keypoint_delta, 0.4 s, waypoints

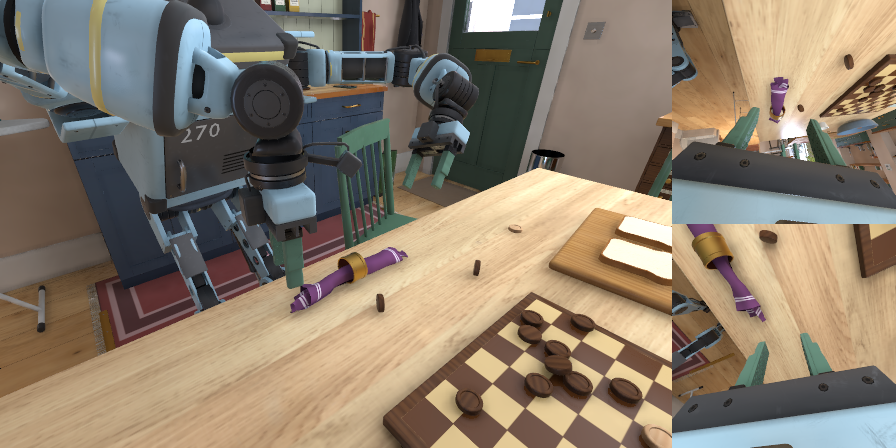R -66 260 363, 1 100 0, 43 -1 -90, 46. L 174 254 645, -38 74 -56, 56 -30 -77, 67. Base. Camera 388, 0 48 88, 100 1 0

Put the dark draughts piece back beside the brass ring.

R495497497498500500498501500 L501501501499498499498499498 B500500500
